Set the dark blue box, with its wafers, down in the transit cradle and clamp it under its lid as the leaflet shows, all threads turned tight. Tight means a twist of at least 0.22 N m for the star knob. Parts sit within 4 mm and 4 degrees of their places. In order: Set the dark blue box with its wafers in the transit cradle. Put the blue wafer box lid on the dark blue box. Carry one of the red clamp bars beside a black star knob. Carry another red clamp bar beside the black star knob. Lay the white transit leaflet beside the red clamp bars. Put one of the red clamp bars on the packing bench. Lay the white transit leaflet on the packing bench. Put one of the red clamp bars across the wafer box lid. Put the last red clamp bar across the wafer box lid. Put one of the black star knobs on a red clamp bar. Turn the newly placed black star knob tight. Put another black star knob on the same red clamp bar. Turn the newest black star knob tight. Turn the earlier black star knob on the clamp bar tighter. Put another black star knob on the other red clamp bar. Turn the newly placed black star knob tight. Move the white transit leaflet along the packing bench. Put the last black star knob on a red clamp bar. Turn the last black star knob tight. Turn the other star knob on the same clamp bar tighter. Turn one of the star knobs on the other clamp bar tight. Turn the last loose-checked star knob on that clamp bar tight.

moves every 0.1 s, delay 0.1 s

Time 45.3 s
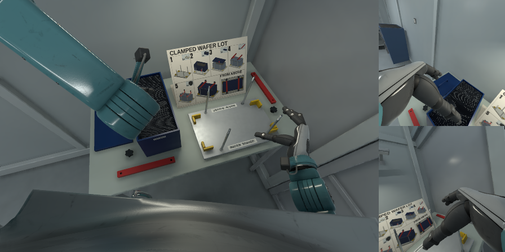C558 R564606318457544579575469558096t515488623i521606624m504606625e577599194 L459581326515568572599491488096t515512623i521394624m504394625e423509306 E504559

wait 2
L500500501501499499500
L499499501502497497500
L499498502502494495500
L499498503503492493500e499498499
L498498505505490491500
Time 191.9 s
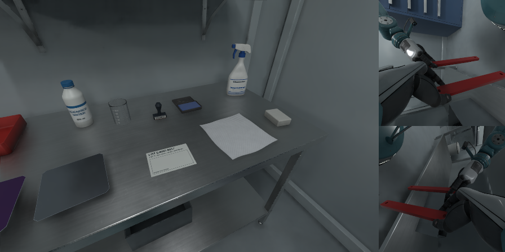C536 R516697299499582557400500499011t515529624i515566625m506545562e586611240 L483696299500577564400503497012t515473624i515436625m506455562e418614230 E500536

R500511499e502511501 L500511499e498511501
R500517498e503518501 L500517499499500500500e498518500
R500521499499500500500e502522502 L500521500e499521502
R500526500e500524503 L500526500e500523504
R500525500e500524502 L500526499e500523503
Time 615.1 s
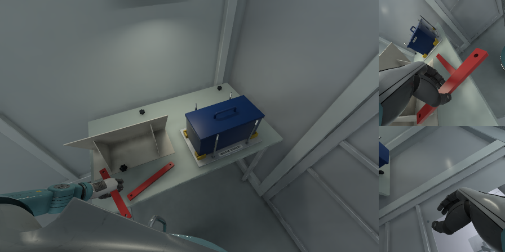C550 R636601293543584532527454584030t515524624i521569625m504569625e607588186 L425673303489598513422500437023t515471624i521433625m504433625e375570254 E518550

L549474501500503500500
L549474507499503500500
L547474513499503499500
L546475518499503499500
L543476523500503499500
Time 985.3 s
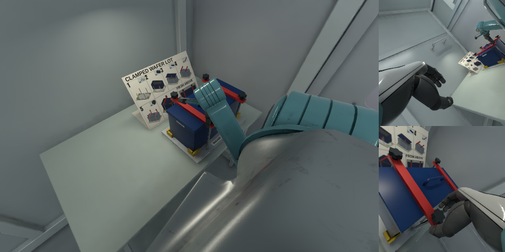C548 R521615361500600500545500589052t515513625i521580625m504580625e550609296 L408593206497576564510564424040t515480624i522426625m504426625e471597134 E446549

R501500500500452500500
R500499500500452500500
R499499500500452501500
R500500500500452501500
R500500500500451501500
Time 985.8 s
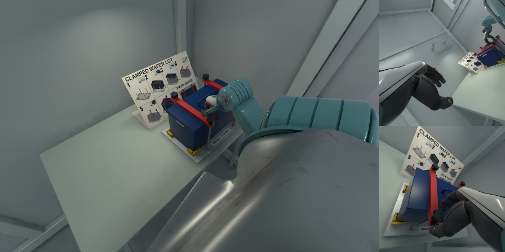C548 R521616361501600499468501595052t515513625i521580625m504580625e570603292 L408593206497576564510564424040t515480624i522426625m504426625e471597134 E446549

R500499500500451501500
R500499500500452501500
R500499500500452501500e513478526
R500500501500452501500
R500500501500453501500
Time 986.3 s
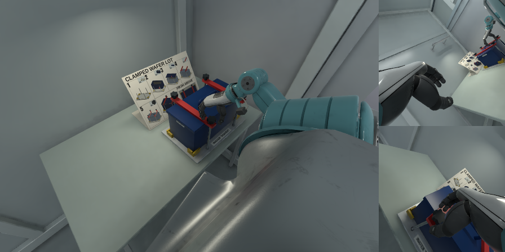C548 R521616361501600500407501536052t515513625i521580625m504580625e584590301 L408593206497576564510564424040t515480624i522426625m504426625e471597134 E446549

R500500500500453500500
R500499500500452500500
R500499500500452500500
R500500501500452500500
R499500501500452500500e486468539
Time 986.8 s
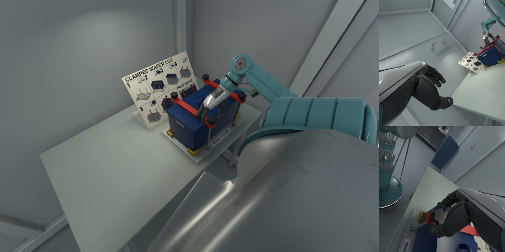C548 R520616361500600500412500452052t515513625i521580625m504580625e581579321 L408594206497576564510564424040t515480624i522426625m504426625e471597134 E446549

R499500500500452500500e487457539
R500500500500453500500
R501499500500457500500t500502500i500497500m500497500e479477525
R501500500500472500500t500505500i500495500m500495500
R501500500500489500500i500495500
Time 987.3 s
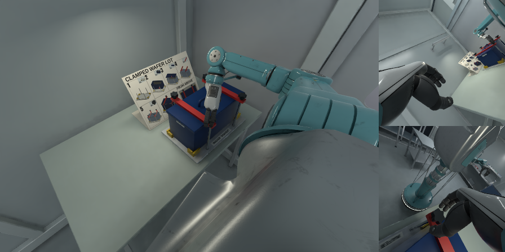C548 R520615361500600500484500401050t515514625i521579625m504579625e571561340 L408593206497577564510564424040t515480624i522426625m504426625e471597134 E446549

Rt500505500i500495500m500495500
Rt500505500i500495500m500495500
Rt500505500i500495500m500495500
Rt500505500i500495500m500495500
Rt500505500i500495500m500495500
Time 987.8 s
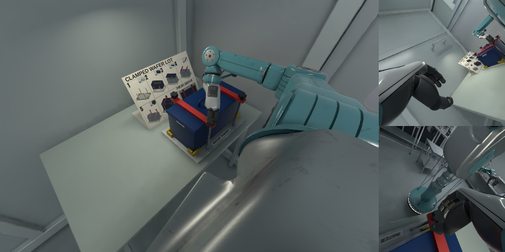C548 R521615361500600500489500401034t515522625i521571625m504571625e571562340 L408593206497576564510564424040t515480624i522426625m504426625e471597134 E446549

Rt500505500i500499500m500495500
Rt500506498i500496499m500499499
Rt501517495i500489497m500495498
Rt503528490i499482494m500492496
Rt503530489i499479493m500490496
R500500500t503530489m500489496
hold
Rm501490497
hold
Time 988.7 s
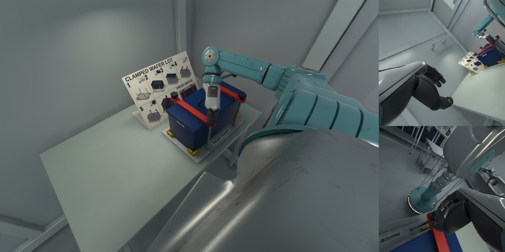C548 R521615362500600500488500401027t515526624i521568625m503568625e571562340 L408593206497576564510564424040t515480624i522426625m504426625e471597134 E446549

R500500500500503500500e503495500
R500500499500516500500e512485498
R500500499500530500500
R499501499500538500500
R498500500500541500500
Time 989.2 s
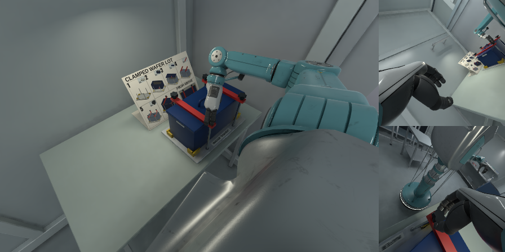C548 R521616361500600500461500408026t509527623i522567625m504568625e575558339 L408593206497576564510564424040t515480624i522426625m504426625e471597134 E446549

R499500500500530501500t513529490i498482494
R499499501500514501500
Rt520529490m500490496
Rt521529490
Rt517526492i497486495m500492497
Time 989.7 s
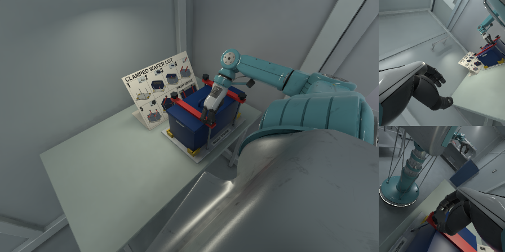C548 R521616361500600499433500426023t503528623i523565625m504567625e582562332 L408593206497576564510564424040t515480624i522426625m504426625e471597134 E446549

Rt508511498i498494498m500497499
Rt500499500i500501500m500501500
Rt500499500m500501500
Rt500498500i500501500m500502500
Rt500498500i500501500m500502500
Rt501495500i500504500m500505500
Rt506491501i499510500m500508500
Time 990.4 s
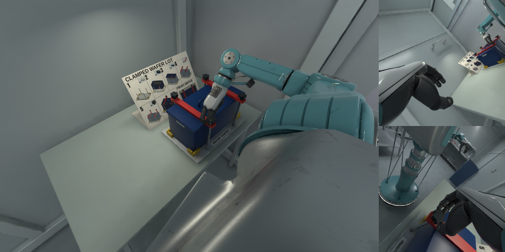C548 R521616361500600500432500426029t503525623i524568625m504569625e582562332 L408593206497576564510564424040t515480624i522426625m504426625e471597134 E446549

Rt509493501i498511500m500505500
Rt509496501i498506500
Rt506498501i498500500m500501500
R500496500t504498501i499500501m500502501
R500490500i499500500
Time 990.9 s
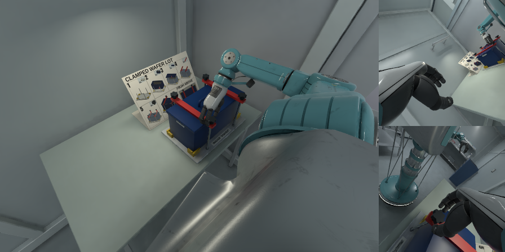C548 R520616361500600500432500427045t512517624i522578625m504576625e582562331 L408593206497576564510564424040t515480624i522426625m504426625e471597134 E446549

R500483500i500501500m500502500
R500479500
R500480500
R500483500
R500489500
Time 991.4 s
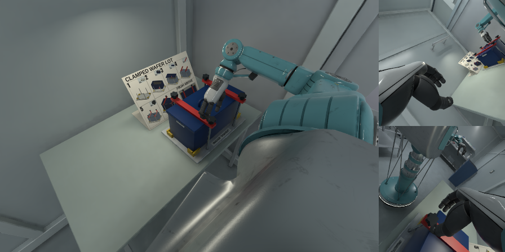C548 R520606361500600500432500427048t514515625i521578625m504578625e583561332 L408593206497576564510564424040t515480624i522426625m504426625e471597134 E446549

hold
hold
hold
R500505500500508500500m500499500
R500509500500515500500
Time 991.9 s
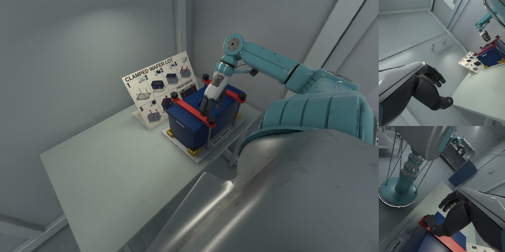C548 R520605361500600500429500429048t514515625i521578625m504578625e583562331 L408593206497576564510564424040t515480624i522426625m504426625e471597134 E446549

R501511500500519500500
R500511500500519500500
R500511500500519500500
R500511500500518500500
R500512500500511500500e506506489
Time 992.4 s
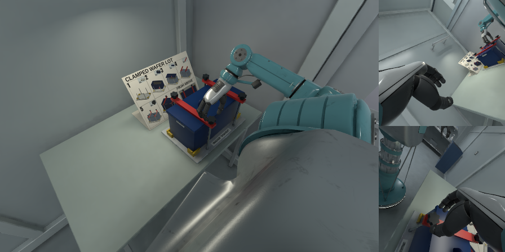C548 R521611362500600500410500457047t515515625i521578625m504578625e587569323 L408593206497576564510564424040t515480624i522426625m504426625e471597134 E446549

R500513499
R500511500
R500507500t501503500i500497500m500498500
R500504500t501506500i500495500m500495500
hold
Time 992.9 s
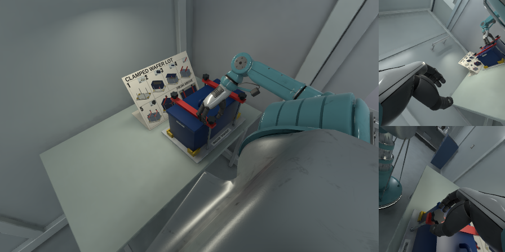C548 R521616361500600500408500460043t515518625i521576625m504576625e587570322 L408593206497576564510564424040t515480624i522426625m504426625e471597134 E446549

Rt500505500i500495500m500495500
Rt500505500i500495500m500496500
Rm500496500
Rt500505500i500496500m500496500
Rt500500499i499500500m500495500
Rt500506498i500497499m500499499
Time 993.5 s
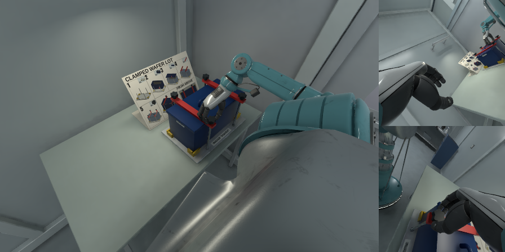C548 R520616361500600500408500460031t515524625i521570625m504569625e587570322 L408593206497576564510564424040t515480624i522426625m504426625e471597134 E446549

Rt501518495i500489497m500496498
Rt502528491i500483495m500493497
hold
Rm500492497
Rt503528490i499481494m500491497
Rt503529490m500490497
hold
Rm501491497
R500499500500503500500
R500499500500515500500
R500500499500528500500
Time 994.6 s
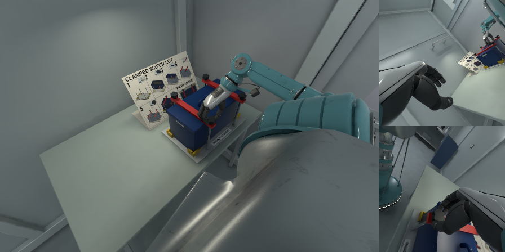C548 R521616361500600500408500461027t515526624i522568625m504568625e588570321 L408593206497576564510564424040t515480624i522426625m504426625e471597134 E446549

R500500500500534500500
R499499500500533500500
R499499501501522500500t512529490m500490496
hold
Rt518529490
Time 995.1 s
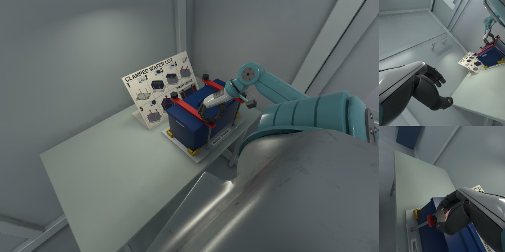C548 R521616361500600500401500511024t505527623i524566624m504568624e592576309 L408593206497576564510564424040t515480624i522426625m504426625e471597134 E446549

hold
R500499502500503500500t519529490m500491497
R500499502500514500500t520529489
R500499502500523500500
R499499501501518500500t521530489i496483494
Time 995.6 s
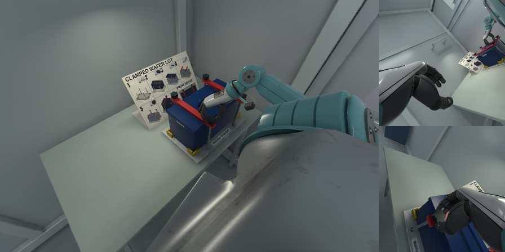C548 R521616361500600499404500526024t506528623i524566625m504567624e593577306 L408593206497576564510564424040t515480624i522426625m504426625e471597134 E446549

R499499501501509500500t522529489
Rt523530489
hold
R500499500500503500500
R500499500500514500500
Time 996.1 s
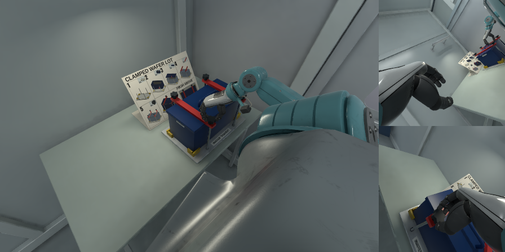C548 R520616361500600500406500533024t506527623i523566625m504566624e593578305 L408593206497576564510564424040t515480624i522426625m504426625e471597134 E446549

R500499500500524500500
R500499500500519500500
R500499500500509500500
Rt523531488i496481493
hold
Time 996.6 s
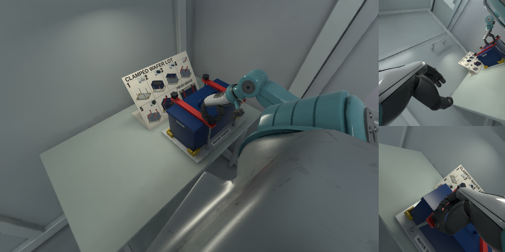C548 R520616361499600500415499552024t506527623i523566625m504566624e593581301 L408593206497577564510564424040t515480624i522426625m504426625e471597134 E446549

Rt514524493i498485495m500495498
Rt507508499i500495499m500498500
Rt500499500i501500500m500501500
Rt501499500i500501500m500501500
Rt501498500i500502500m500502500
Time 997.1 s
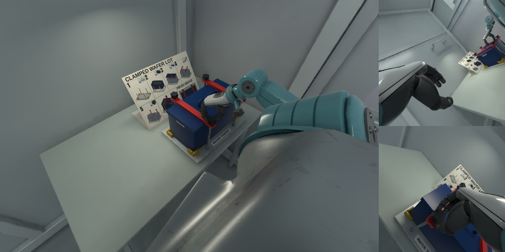C548 R520616361499600500415499553027t504525623i524568625m504568624e593581301 L408593206497576564510564424040t515480624i522426625m504426625e471597134 E446549

Rt502498500i500502500m500503500
R500500500t503493500i499506500m500506500
Rt507490501i499510500m500508500
Rt507493501i498508500m500505501
Rt506497501i498503500
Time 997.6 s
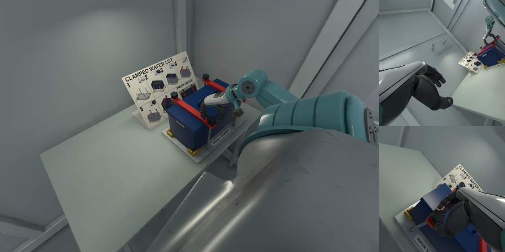C548 R520615361500600500416500554045t511516624i523577625m504575625e593581301 L408593206497576564510564424040t515480624i522426625m504426625e471597134 E446549

R500499500t504499500i499501500m501503500
R500495500t502499500
R500489500m500502500
R500482500
R500478500t501500500
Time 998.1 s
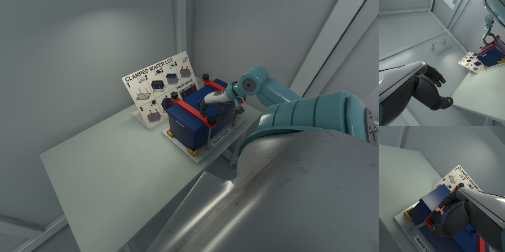C548 R520612361500600500416500554048t514515624i521578625m504578625e593580302 L408593206497576564510564424040t515480624i522426625m504426625e471597134 E446549

R500480500
R500484500
R500491500
R500497500
hold
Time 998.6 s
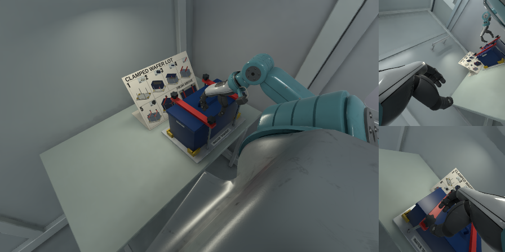C548 R521604361500600500416500554048t515515624i521578625m504578625e593578305 L408593206497576564510564424040t515480624i522426625m504426625e471597134 E446549

hold
R502492502
R506485506500501500500
R515487516500503500500
R525493526500504500500
R532498533500504500500
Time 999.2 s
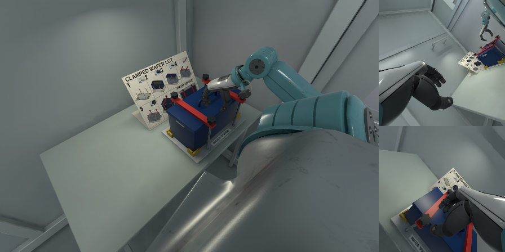C548 R524600365500600500417500556048t515515624i521578625m504578625e593576307 L408593206497576564510564424040t515480624i522426625m504426625e471597134 E446549

R536501536500504500500
R537503537500504499500
R537504537500504499500
R537505536500505500500e499491512
R536507535501505500500e499490512
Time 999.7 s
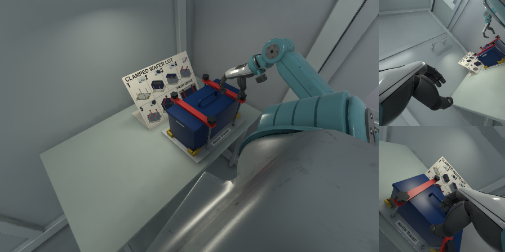C548 R543601385499600499422500562048t515515624i521578625m504578625e593573312 L408593206497576564510564424040t515480624i522426625m504426625e471597134 E446549

R533508531501504499500
R528509527501503499500
R521510520
R514509514500502499500
R508506507500501499500
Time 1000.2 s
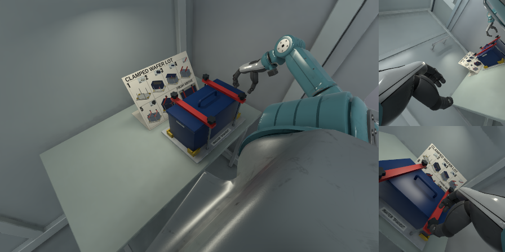C548 R558605399499600500425500566048t515515624i521578625m504578625e591570318 L408593206497576564510564424040t515480624i522426625m504426625e471597134 E446549

hold
hold
hold
R499503500
R499507500
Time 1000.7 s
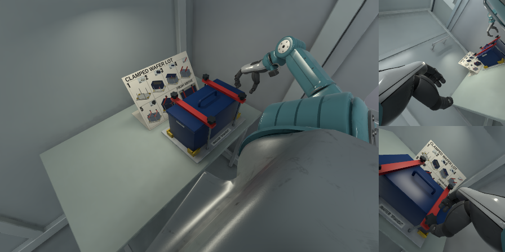C548 R559606401500600500425500567048t515515624i521578625m504578625e590570318 L408593206497576564510564424040t515480624i522426625m504426625e471597134 E446549

R500508500
R500508500
R500509500
R500509500
R500510500
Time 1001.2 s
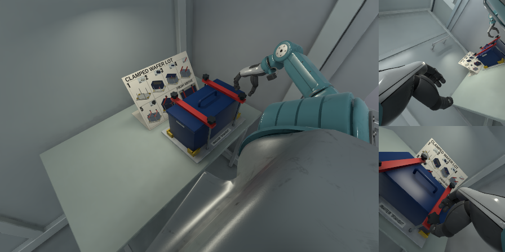C548 R559611401500600499426500567048t515515624i521578625m504578625e590572317 L408593206497576564510564424040t515480624i522426625m504426625e471597134 E446549

R500512500
R500511500
R500507500t500503500i500498500m500497500
R500504500t500505500i500495500m500495500
Rm500495500
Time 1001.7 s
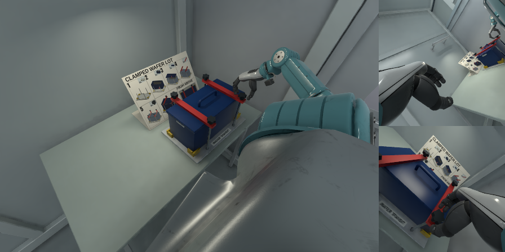C548 R559616401500600500425500567045t515516624i521577625m504577625e589573317 L408593206497576564510564424040t515480624i522426625m504426625e471597134 E446549

Rt500504500i500496500m500495500
Rt500504500i500496500m500495500
Ri500496500m500495500
Rt500503500i500496500m500495500
Rt500504500i500496500m500495500
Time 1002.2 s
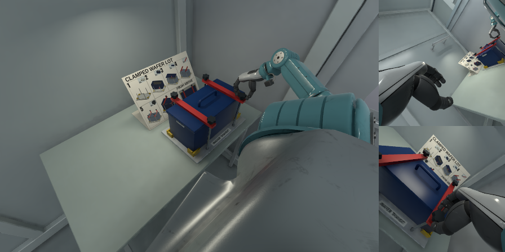C548 R559616401500600500425500567033t515522624i521571625m504569625e589573317 L408593206497576564510564424040t515480624i522426625m504426625e471597134 E446549

Rt500499500i500496500m501500500
Rt500504499i500498499m500498499
Rt501516496i499491498m500494498
Rt502528491i499485495m500490496
Rt503530490i499482494m501489496
Rt503530490i499481494m501488496
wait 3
R500500500500514500500
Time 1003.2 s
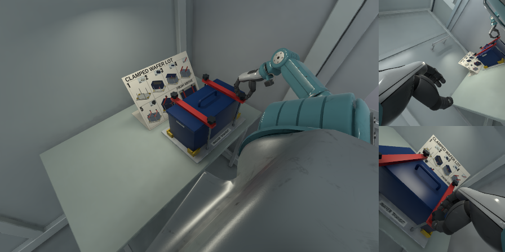C548 R559616401500600500426500567027t515525624i521567625m504567625e589573317 L408593206497576564510564424040t515480624i522426625m504426625e471597134 E446549

R500500500500529500500
R500500500500536500500
R501500500501534500500
R501499501501522500500t512529490i498484494
hold
